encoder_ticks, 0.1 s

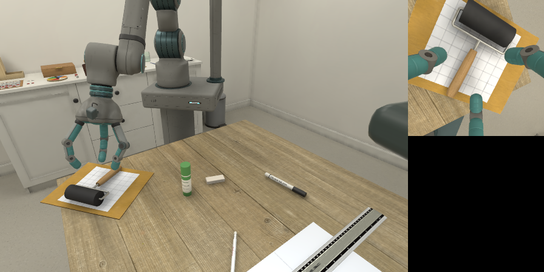R joints -4 4 29 108 -14 17 112, 582 -43 78, 38 -4 -92, -10 -99 0, 89, tips 0 -55 179, 47 27 178, -46 27 179. Camera 1063 375 449, -86 -19 -47, -21 98 -2
1999,2095,2379,3280,1894,2239,3328,89,0,-55,179,47,27,178,-46,27,179

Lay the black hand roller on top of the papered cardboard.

1994,2025,2357,3325,1918,2287,3307,90,0,-55,178,47,28,178,-47,27,178
